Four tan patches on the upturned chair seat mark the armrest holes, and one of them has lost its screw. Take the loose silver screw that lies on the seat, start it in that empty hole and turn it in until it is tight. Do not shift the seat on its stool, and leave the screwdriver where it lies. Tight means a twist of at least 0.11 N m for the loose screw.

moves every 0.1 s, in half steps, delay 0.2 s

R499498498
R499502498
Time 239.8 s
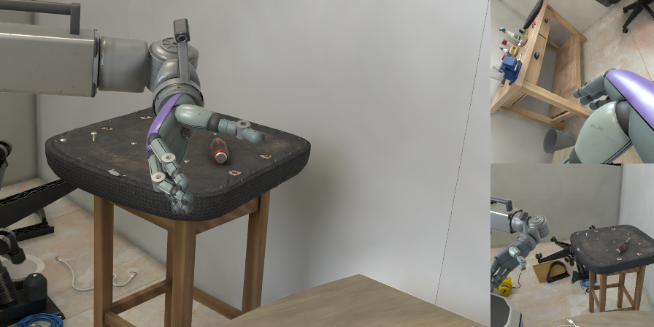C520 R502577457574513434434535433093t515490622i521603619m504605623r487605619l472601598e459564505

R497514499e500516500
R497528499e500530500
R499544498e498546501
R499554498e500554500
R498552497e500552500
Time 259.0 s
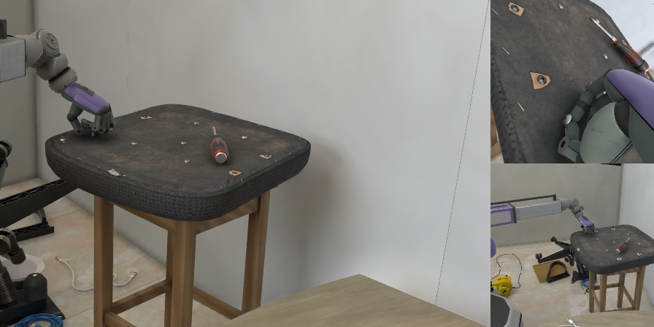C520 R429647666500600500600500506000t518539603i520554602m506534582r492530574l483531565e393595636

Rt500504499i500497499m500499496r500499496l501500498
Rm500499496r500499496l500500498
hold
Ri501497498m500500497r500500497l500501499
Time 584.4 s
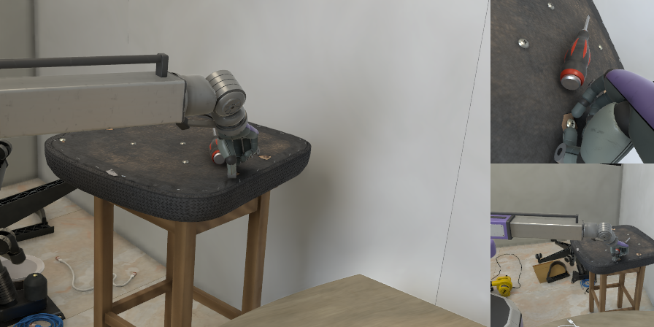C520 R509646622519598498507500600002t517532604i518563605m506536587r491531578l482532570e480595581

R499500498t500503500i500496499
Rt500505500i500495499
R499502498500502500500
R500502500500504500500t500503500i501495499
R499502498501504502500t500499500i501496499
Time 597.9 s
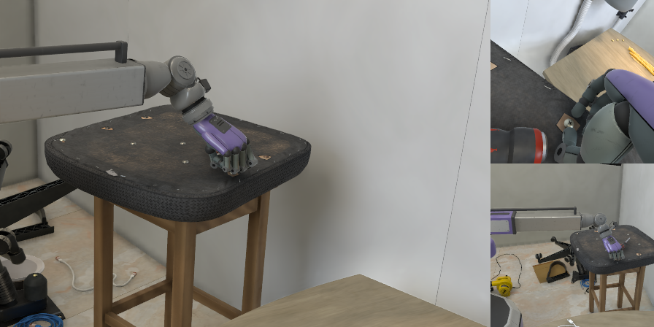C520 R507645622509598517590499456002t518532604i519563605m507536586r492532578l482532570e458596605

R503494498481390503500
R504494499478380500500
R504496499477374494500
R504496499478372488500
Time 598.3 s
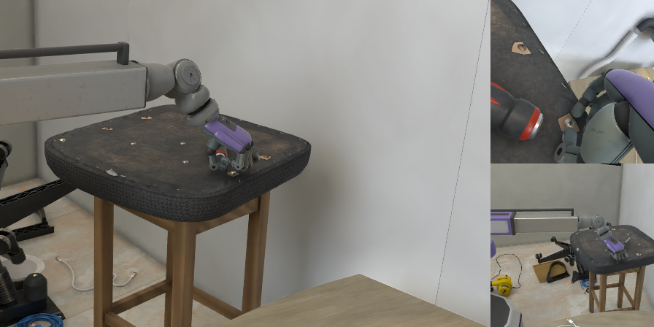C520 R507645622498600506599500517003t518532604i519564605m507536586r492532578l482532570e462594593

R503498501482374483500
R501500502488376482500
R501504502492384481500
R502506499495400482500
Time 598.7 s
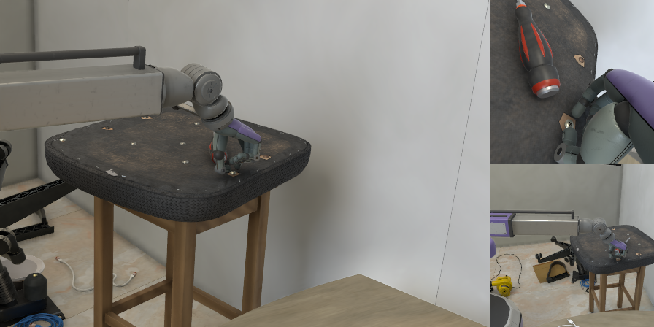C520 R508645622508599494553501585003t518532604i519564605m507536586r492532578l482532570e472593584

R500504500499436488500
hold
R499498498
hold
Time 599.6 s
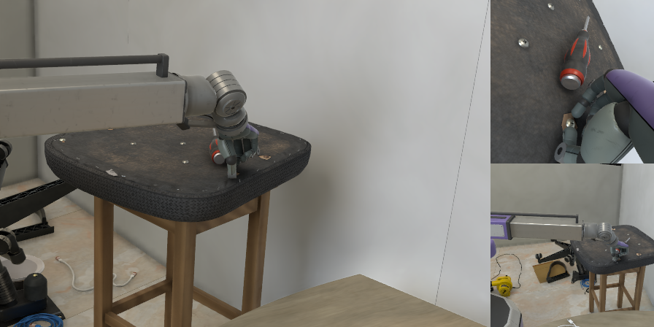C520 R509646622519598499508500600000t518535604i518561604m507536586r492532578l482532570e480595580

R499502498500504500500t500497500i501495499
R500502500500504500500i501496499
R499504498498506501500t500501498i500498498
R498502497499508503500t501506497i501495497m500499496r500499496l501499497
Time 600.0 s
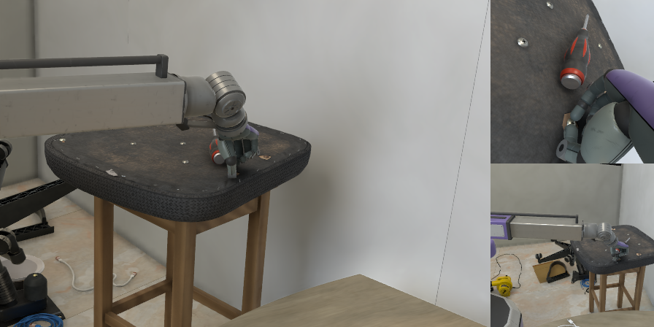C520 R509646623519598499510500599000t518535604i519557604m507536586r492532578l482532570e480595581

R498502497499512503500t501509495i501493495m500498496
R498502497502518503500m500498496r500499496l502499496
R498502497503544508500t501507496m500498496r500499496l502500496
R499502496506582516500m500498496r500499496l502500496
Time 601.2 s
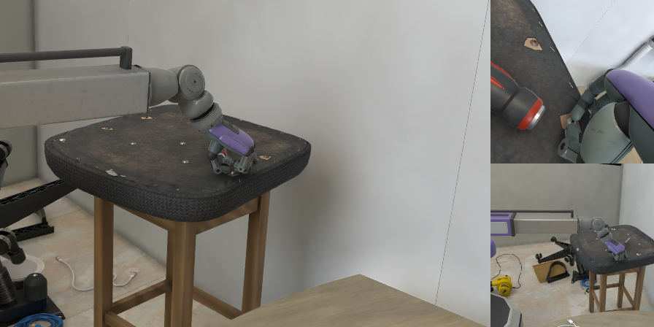C520 R507647622503599515598501480000t517538603i520557603m507533577r492529569l483531561e460596597

Rm500500501
R499502498500504500500r500501500
R499502498
Ri501496498
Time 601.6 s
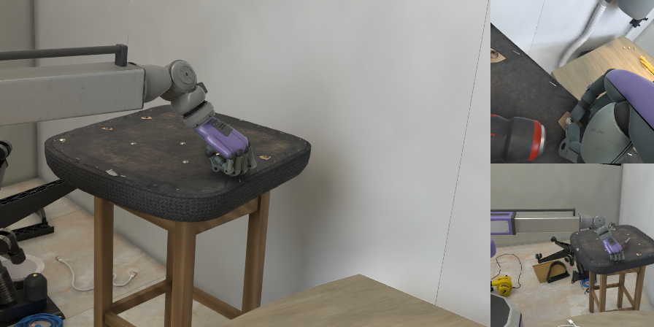C520 R507647622506598517594500465000t517538603i519557603m507534578r492530571l483531563e459597602

R499498498500504500500t500501500i500499500r500499499l501500500
R499494498502508499500t500499500i500501500l500500499
R497490499502510499500
R497490499502510499500t500498500i500501500
R499490498502510499500t500498500i500501500
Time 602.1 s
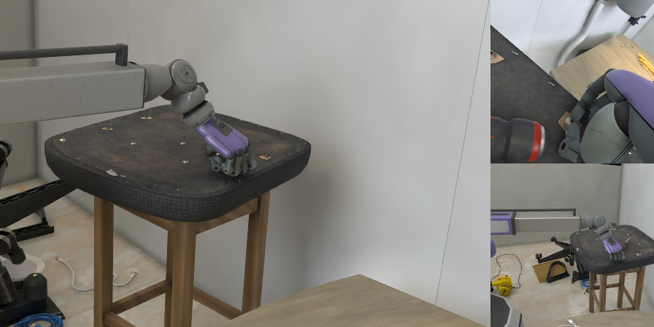C520 R507647622507598517593500462000t517537603i519558604m507534578r492529571l482531562e459596603

R499494498502510499500t500496501i499504501m500501502r500501502l500500502
R500496500i499505501m500501504r500501503
Rm499501505r500502506l500501502
R499498498500502500500t501499500m499501505r500500504l500501502
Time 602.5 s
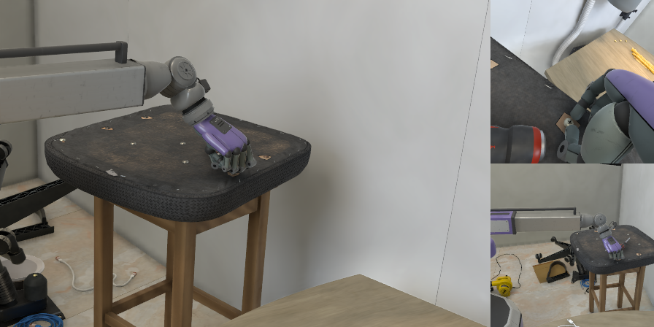C520 R507646622508598517590500456000t517534604i518562605m507534580r492530572l482531563e458595604

R499498498r500501504l500502506
Rm500501503l500501506
R500496500496478501500m500501502l500501505
R502494499489442502500m500501502l500500502
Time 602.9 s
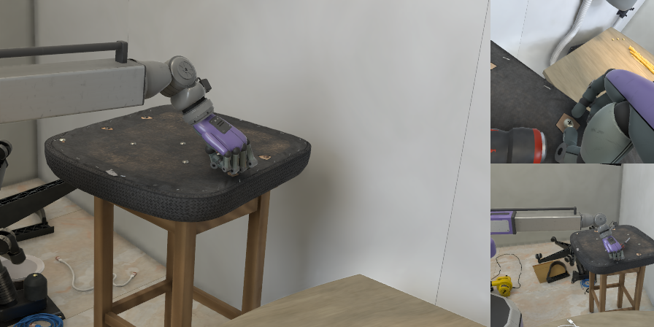C520 R507646622509598517589500455002t517533604i518563605m506535585r492531577l482532567e459595604

R503494498482406502500
R503494498478386500500l500500501
R503496498476376497500
R504496499477374491500
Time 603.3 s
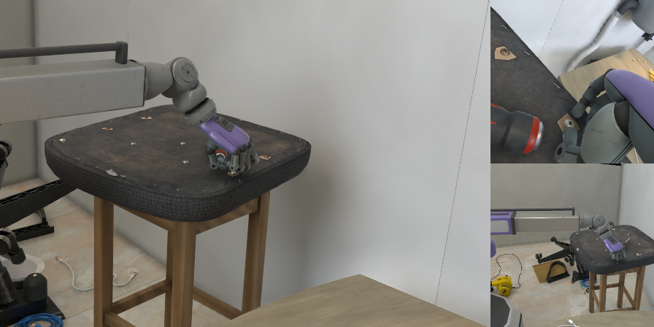C520 R507645622501599511600500496002t518533604i518564605m506536587r492531578l482532570e461594595

R503498501479372487500
R501498502483372482500
R501502502489378481500
R501504502495390482500
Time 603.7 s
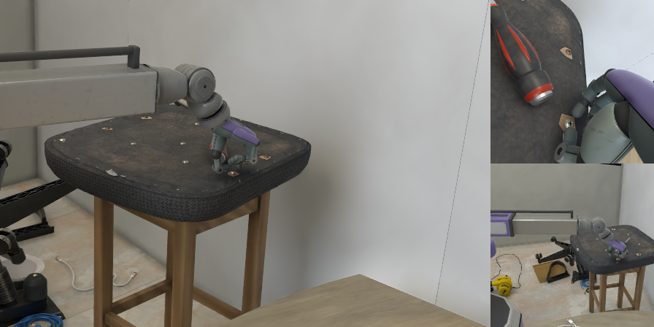C520 R508645622504600495569501572002t518533604i518564605m506536587r492531578l482532570e471593585

R502504499497416485500
R500502500500454493500
hold
hold
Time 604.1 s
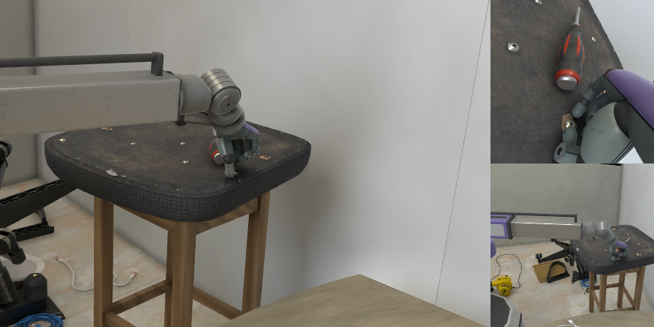C520 R509646622519598498510500599002t518533604i518564605m506536587r492531578l482532570e480595580

hold
Rt500503500i501497499
R499500498500502500500t500505500i501495499
R499502498
R499502498500502500500i500496499
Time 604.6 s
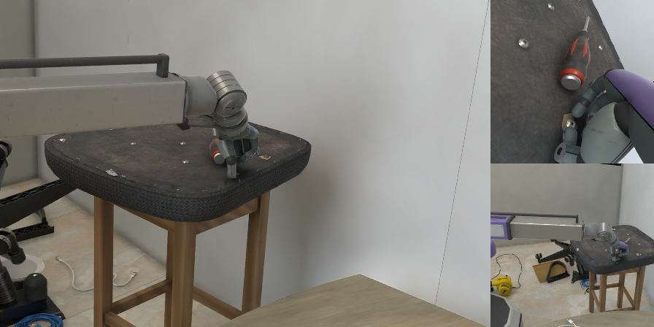C520 R509646622518598499508500600000t518534604i519562604m506536587r492531578l482532570e480595580

R499502498500504500500t500497500i500496499
R499502498500506500500i500496500
R499502498498508501500t500498500i500500501
R499502498499510503500t500504498i500498499m500500499r500500499l501500499
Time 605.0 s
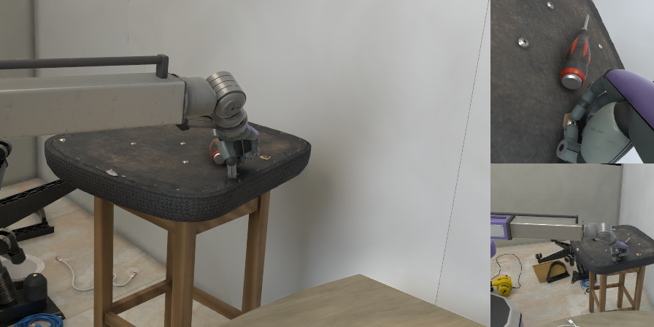C520 R509647622518598499510500599000t517535604i519557603m506536587r492531578l482532570e480595581

R501502497499514503500t501508497i501495497m500498496r500499496l501499497
R499502496501526504500t501509496i501493496l502499496
R499502496505562511500m500498496r500499496l502499496
R498502494509598518500t501509496i501492496m500498496r500499496l502500496
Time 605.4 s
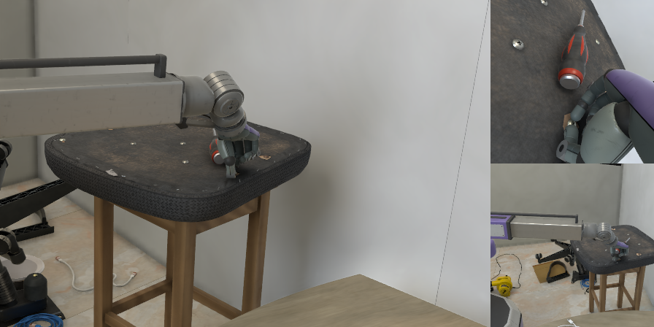C520 R509647622516599497518500598000t517536604i519557603m506535585r492531576l482532568e478595581

R498502494512620518500t502507496m500498496r500499496l501499496
R496502493516624516500i502492496m500499496r500499496l501499496
R496504493521626513500m500499496r500499496l501499496
R494504494524626508500m500499496r500499496
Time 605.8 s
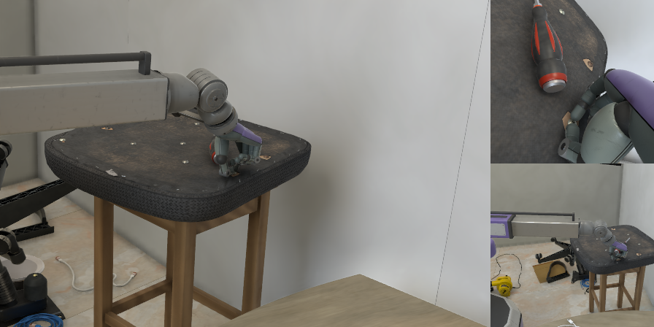C520 R508647622502600497574500567000t517538603i519557603m506533580r492530572l484530563e468595587

R492502496523626502500m500499496r500499496
R493502497522620497500t501502499i499496499l500501500
R496502498514582496500m500501499r499501498l500501502
R496502498508538497500m500502502r499501500l500501503
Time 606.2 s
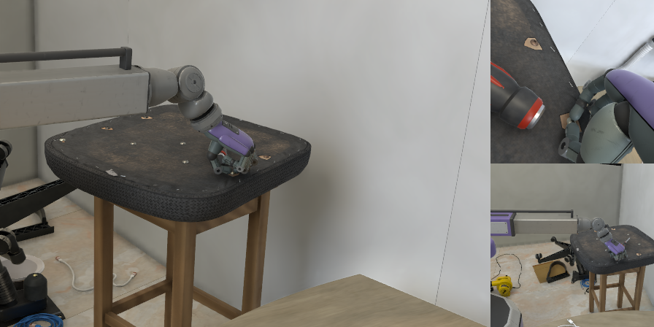C520 R507647622502599514598500481000t516538603i521557603m506532575r492528568l484530559e460596599

R498502497
Ri501496497m500501503r500501501l500501504
hold
R498500497500504500500t501501499i500498499m500500501l500500501
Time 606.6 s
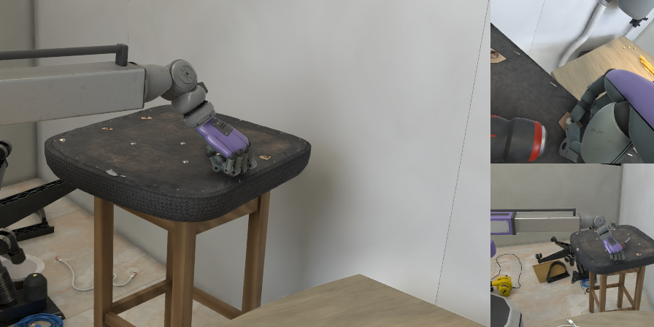C520 R507647622506598516594500466000t516538604i519557604m507533576r492530569l483531561e459596602

R499494498502508499500t499500500i499500500m500500499r500499499l500500498
R499492498503510498500t500499500
R496490498502510496500t500499500i500501500
R496488498502510496500t501498500i500501500
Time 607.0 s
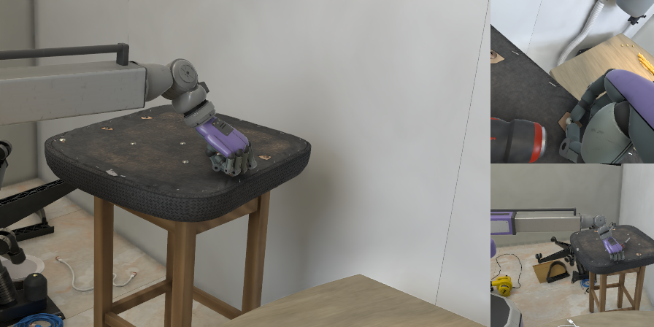C520 R507647622506598517593501462000t516538604i519558604m507533577r492529570l483531561e459596603

R499492498502510499500t500497500i499503501m500500502r500500501l500500502
R500496500502508499500t501495501i499505501m500501503r500501503l500501504
Rt501497500m500502505r500500504l500500506
R497498499500502500500t501498500m500502505r500500504
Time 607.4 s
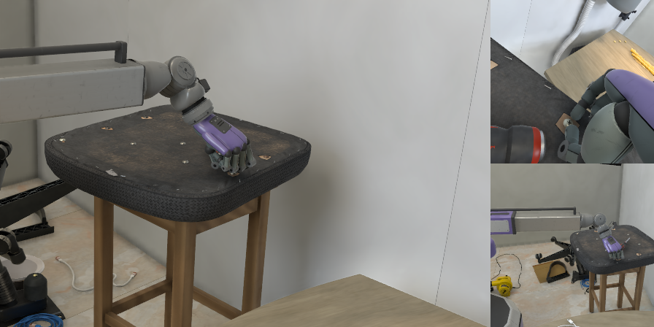C520 R507645622509598517590500456000t516534604i518560604m507534578r492529571l483531562e458595604

R499498498m500501503r499501503l500500503
Rm500501503r499501503l500501502
R499498498500494500500m500501503l500501502
R502496499494462502500r500501502l500501502
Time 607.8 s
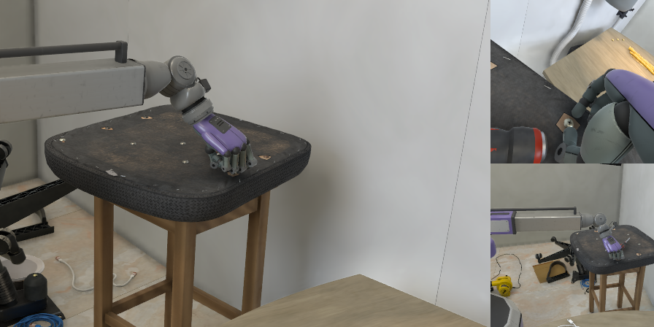C520 R507645622509598517590500456002t517532604i518563605m507535583r491530576l482531567e458595604

R502494499486424504500m500501502l500501502
R503494498479394502500m500500502l500501502
R503494498477378498500
R504496499477374494500
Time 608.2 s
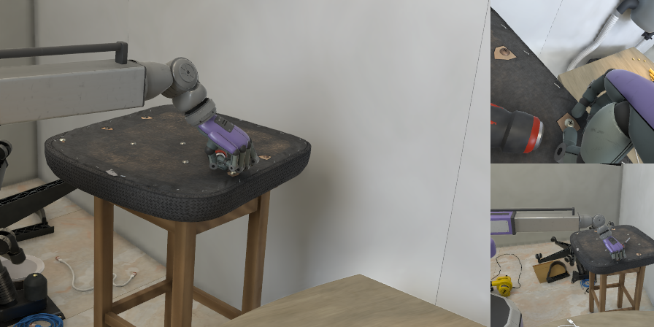C520 R507645622500599511600500496002t518532604i518563605m507536585r491531578l482532569e460594597

R504496499478374488500l500500501
R503498501482372483500
R501500502486374483500l500500501
R503504501492382481500
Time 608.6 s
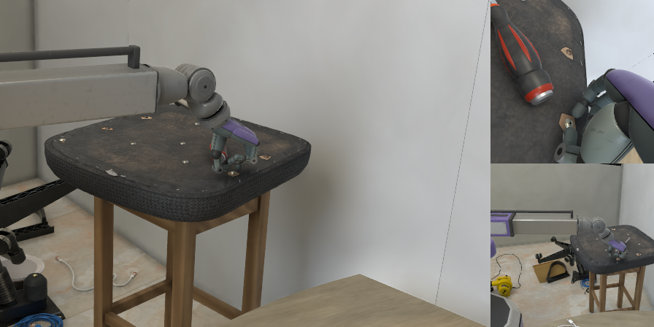C520 R508645622504600495569500572002t518532604i518563605m507536586r491531578l482533569e469593586

R503504501495400482500l500500501
R500502500499438488500
R500500500499474496500
hold
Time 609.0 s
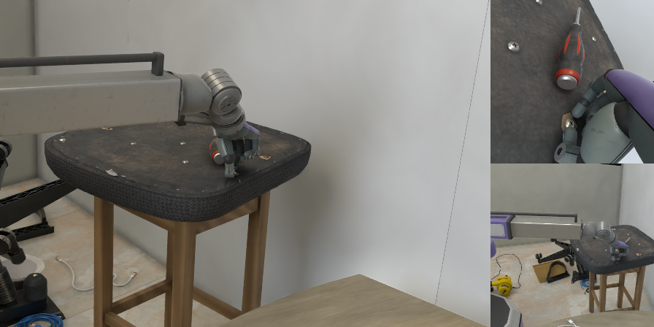C520 R509646622519598498510500599002t517532604i518563605m507536586r491531578l482532570e479594581

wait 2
R499498498t500504500i501497499
R499500498t500505500i501495499
R499502498
R499502498500502500500i500496499
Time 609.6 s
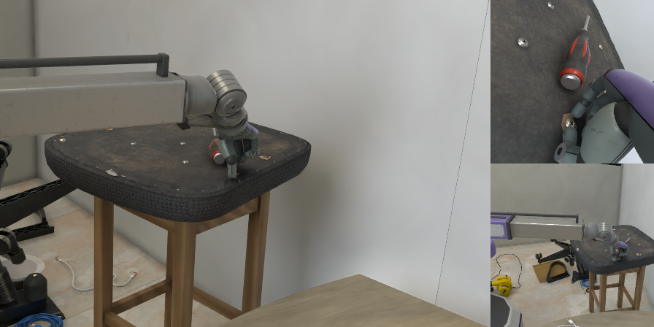C520 R509646622519598498508500600000t517535604i519561604m507536586r491531578l482532570e480595581

R499502498501504502500t500497500i500496499
R499502498501506502500i500496500
R499502498501508502500t500500499i500499500
R499502498500510500500t501504498i501497499m500499498r500499497l501500499
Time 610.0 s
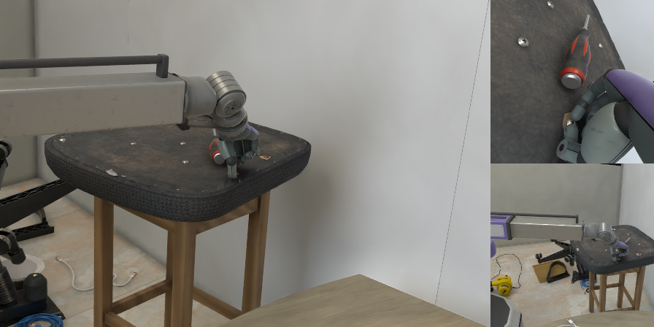C520 R509647622518598498510500600000t517535604i519557603m507536586r491531578l482532570e480595581

R498502497499516503500m500498496r500499496l501499497
R498502497501528504500m500498496r500499496l501499496
R498502497503562512500t500504498i500496498m500498496r500499496l501499496
R497504495509598518500m500499496r500499496l501500496
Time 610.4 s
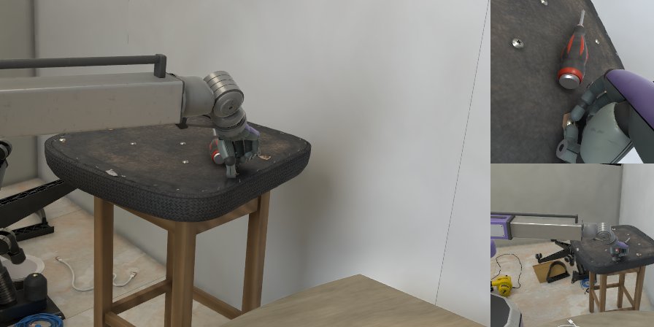C520 R509647622516599497519500598000t518536604i520557603m507535584r491531576l482532568e478595581

R497504495513620520500t501505497i501495497m500499496r500499496l501500497
R496502493517624515500m500499496r500499496l501500497
R496502493519626511500i501494497m500499496r500499496l501500497
R494502494523628509500m500499496r500499496
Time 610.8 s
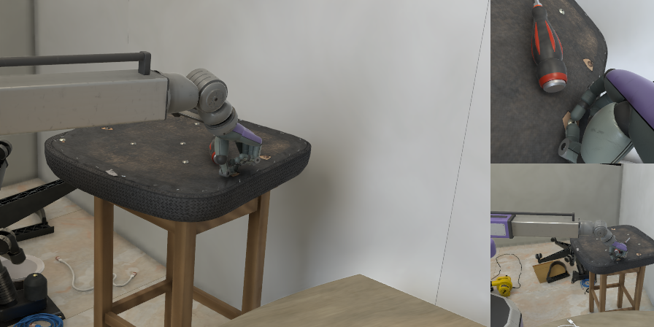C520 R508647622502600497574500568000t517538603i520558603m507533579r492529571l483531563e468595587

R493502497524628503500t501502499i500495498m500500497r500500497
R493502497522620497500t501501500i500496499m500501500r500501498l501500501
R496500498514582496500m500501502r500501500l501500503
hold
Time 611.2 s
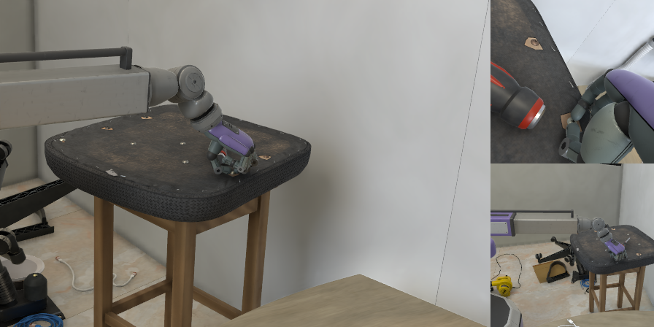C520 R507647622502599514598500481000t516538603i519558603m507533575r492529568l483531560e460596599

R498502497
R498502497502502499500t502502499m500500502r499500500l500500502
hold
hold
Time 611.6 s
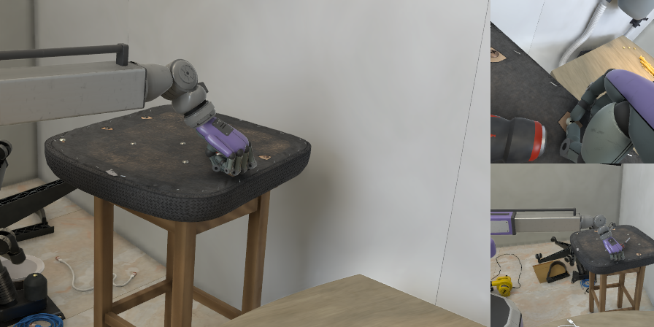C520 R507647622505599516594500466000t516538604i519557604m507533578r492529570l483531562e459596602

R499498498502506499500t502501499m500501502r500501500l500500502
R499494498503508498500t502498501i500500499m500501503r500501503l500500504
R497490499503510498500t501496501i499504501m499503505r500501506l500501506
R496488498503512498500t501495501i499506501m499503505l500501506
R497492499502512496500t500496501m500501503r500501503l500502505
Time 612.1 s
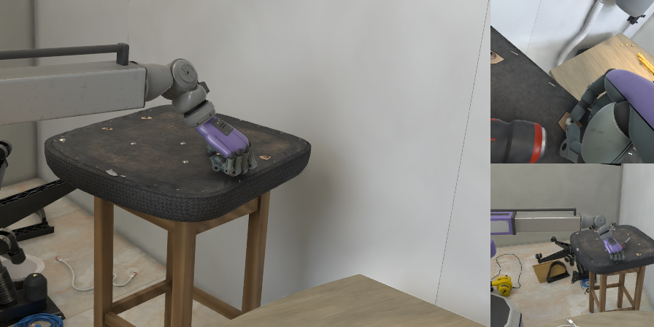C520 R507646622507598517592500461000t517535604i519559604m507535582r491530575l482531567e459596603

R499496498501510497500t501498499m500501502r500501502l500501502
R500498500502506499500m500500502l500501502
hold
Rm500500502
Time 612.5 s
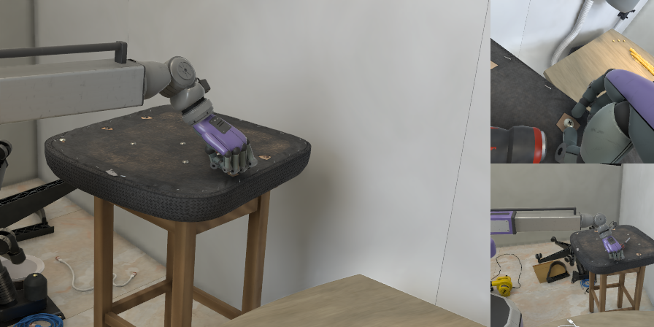C520 R507646622509598517590500456002t518533604i518563605m506536585r491531578l482532570e458596604

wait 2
R501496497492462503500
R502494499483422504500
R503492498478390503500
R503494498477380498500
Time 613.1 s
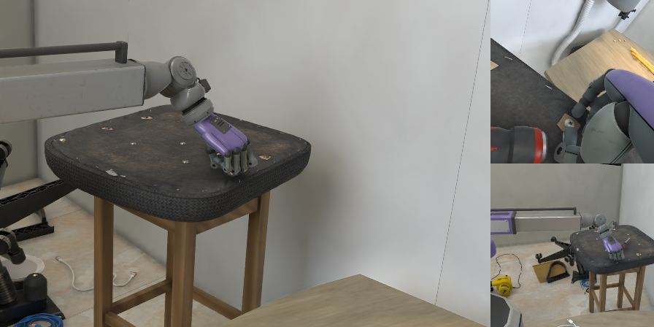C520 R507646622505599515595500469002t518533603i518563605m506536587r491532578l482532570e459595600

R504496499478374493500
R504496499481374489500
R503498501483372485500
R501500502485374481500
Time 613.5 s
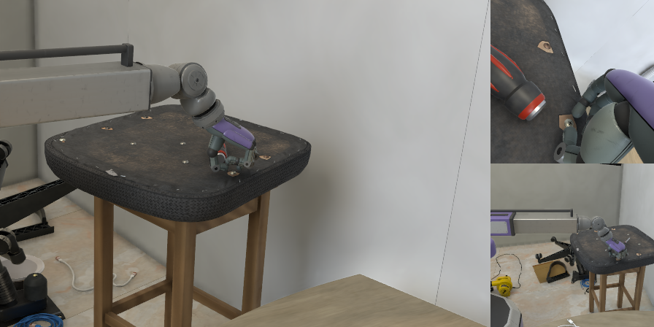C520 R508645622500600500588500547002t518533603i518563605m506536587r491532578l482532570e467594588

R501504502491384479500
R502504499495402482500
R500504500499438488500
hold
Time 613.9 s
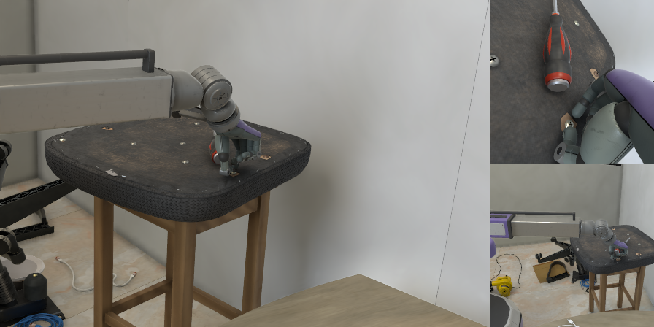C520 R509646622515599496527500596002t518533603i518563605m506536587r491532578l482532570e478594581

hold
hold
Rt499501501i500498500
R499500498t500505500i501495499
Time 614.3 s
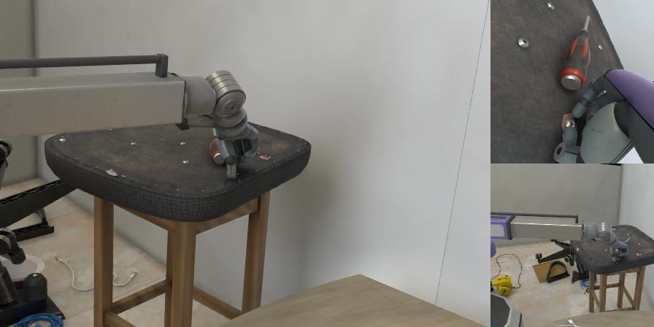C520 R509646622519598499508500600002t518533604i518563605m506536587r491532578l482532570e480595580

R499502498
R499502498498502501500t500504500i501495499
R499502498498504501500t500499500i501496499
R497502499501506502500t500497500i501496500
R497502499501508502500t500499499i500499500
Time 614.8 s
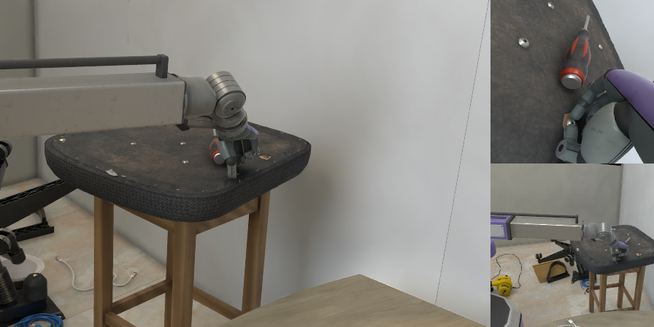C520 R509646622518598498509500600000t518536604i519558603m506536587r491532578l482532570e480595581

R498502497501510502500t500504498i500496498m500499497r500499497l501499498
R498502497499514503500t501509496i501493496m500498496r500499496l501499496
R499502496501526504500t501509495i501492495m500498496r500499496l502499496
R499504496503562512500m500498496r500499496l502500496
